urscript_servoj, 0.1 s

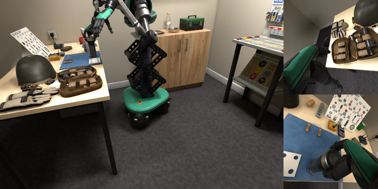R joints 111 20 -109 115 61 -86 117, 452 5 908, 0 2 -100, 95 -30 -1, 52, tips 15 13 124, 24 81 125, 6 81 125, -10 42 56, -22 41 51. L joints 3 46 49 134 45 -114 26, 345 478 1031, 0 1 -100, -85 -53 -1, 96, tips 15 12 123, 21 -106 124, 4 -106 125, -12 -107 122, -28 -104 102. Torso joints 230. Base. Camera 377 1552 1207, -19 -84 -51, -97 25 -5
servoj([1.9430, 0.3476, -1.9052, 2.0048, 1.0634, -1.4943, 2.0344]) # right
rq_move(116) # right
set_thumb([0.015, 0.013, 0.124]) # right
set_index([0.024, 0.081, 0.125]) # right
set_middle([0.006, 0.081, 0.125]) # right
set_ring([-0.010, 0.042, 0.056]) # right
set_little([-0.022, 0.041, 0.051]) # right
servoj([0.0464, 0.8114, 0.8484, 2.3319, 0.7808, -1.9909, 0.4461]) # left
rq_move(0) # left
set_thumb([0.015, 0.012, 0.123]) # left
set_index([0.021, -0.106, 0.124]) # left
set_middle([0.004, -0.106, 0.125]) # left
set_ring([-0.012, -0.107, 0.122]) # left
set_little([-0.028, -0.104, 0.102]) # left
set_torso([0.230])
set_base([0.000, 0.000, 0.0000])

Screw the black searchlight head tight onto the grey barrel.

servoj([1.9006, 0.1727, -1.8649, 1.7896, 1.2652, -1.7533, 2.4035]) # right
rq_move(155) # right
set_thumb([0.017, 0.030, 0.122]) # right
set_index([0.023, 0.072, 0.124]) # right
set_middle([0.006, 0.071, 0.123]) # right
set_ring([-0.011, 0.042, 0.057]) # right
set_little([-0.021, 0.041, 0.051]) # right
servoj([0.0477, 0.8124, 0.8487, 2.3301, 0.7820, -1.9909, 0.4457]) # left
set_base([0.000, 0.000, 0.0001])
